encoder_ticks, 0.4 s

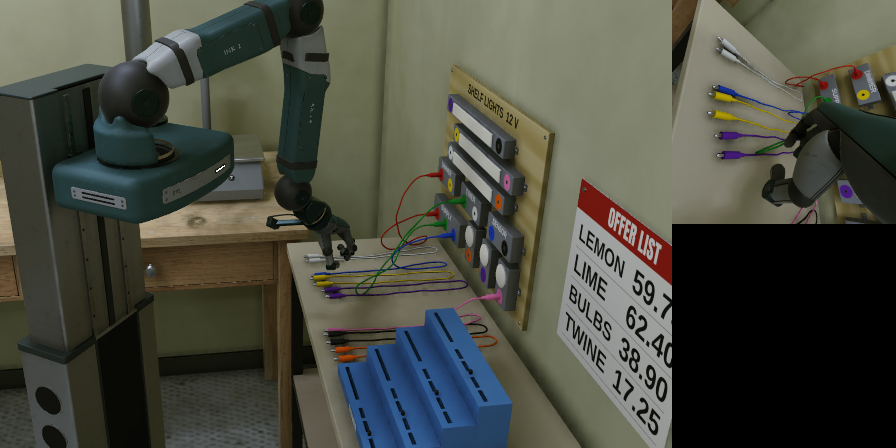R joints -59 63 124 -49 -30, 290 374 88, 33 -4 -94, 13 99 1, 17, tips 17 25 106, 17 69 108, 6 44 74. Torso joints 901. Base. Camera 879 -1002 854, -37 83 -41, 91 41 2
1378,2766,3462,1490,1702,17,17,25,106,17,69,108,6,44,74,901,0,0,2048

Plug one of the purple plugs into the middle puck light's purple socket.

1359,2878,3387,1447,1666,17,17,24,106,17,69,108,6,44,74,901,0,0,2048
